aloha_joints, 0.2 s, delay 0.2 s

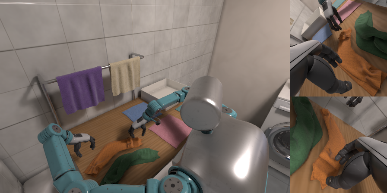R joints 100 33 -89 111 67 -56 31, 512 -14 67, 2 2 -100, 60 80 3, 45, tips 15 17 124, 21 77 125, 4 76 125. L joints 89 40 -48 60 100 -100 -69, 597 286 132, 0 -1 -100, 1 100 -1, 50, tips 15 -14 124, 21 -79 126, 4 -79 125. Torso joints 186. Base. Camera 30 456 762, 57 -64 -51, -75 -66 -1
[1.559, 0.699, -0.843, 1.056, 1.749, -1.751, -1.198, 0.52, 0.015, -0.014, 0.124, 0.021, -0.079, 0.126, 0.004, -0.079, 0.125, 1.738, 0.568, -1.557, 1.942, 1.167, -0.969, 0.548, 0.47, 0.015, 0.017, 0.124, 0.021, 0.077, 0.125, 0.004, 0.076, 0.125, 0.186, 0.000, 0.000, 0.000]

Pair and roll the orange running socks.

[1.559, 0.699, -0.843, 1.057, 1.749, -1.751, -1.197, 0.52, 0.015, -0.014, 0.124, 0.021, -0.080, 0.125, 0.004, -0.079, 0.125, 1.716, 0.587, -1.557, 1.963, 1.131, -0.944, 0.562, 0.45, 0.015, 0.018, 0.124, 0.021, 0.076, 0.125, 0.004, 0.075, 0.125, 0.186, 0.000, 0.000, 0.000]
